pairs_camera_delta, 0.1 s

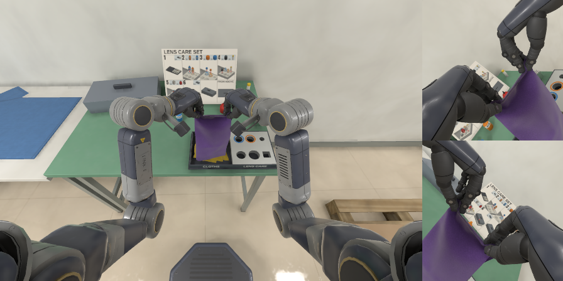R 56 -90 550, -22 26 94, -45 -88 14, 0, tips 13 40 125, 21 51 126, 4 52 125, -12 46 121, -28 89 109. L -43 -91 548, 26 27 93, -52 85 -10, 0, tips 16 -41 125, 23 -53 127, 4 -51 126, -12 -48 121, -28 -49 109. Base. Head 0 52. Camera 1499, 0 -62 -78

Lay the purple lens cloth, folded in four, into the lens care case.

R: position x=+0 y=-1 z=+17 rotation rx=-0.1 ry=-0.1 rz=-0.4 grip=+1 thumb thumb_x=+3 thumb_y=+18 thumb_z=-6 index index_x=-1 index_y=-10 index_z=-4 middle middle_x=+0 middle_y=-4 middle_z=-2 ring ring_x=+0 ring_y=+0 ring_z=+0 little little_x=+0 little_y=+1 little_z=+0 | L: position x=+0 y=-1 z=+17 rotation rx=-0.6 ry=-0.4 rz=+0.3 thumb thumb_x=+0 thumb_y=-17 thumb_z=-7 index index_x=-2 index_y=+12 index_z=-4 middle middle_x=+0 middle_y=+4 middle_z=-2 ring ring_x=+0 ring_y=+0 ring_z=+1 little little_x=+0 little_y=+0 little_z=+0 | head pan=+0.1 tilt=-0.1
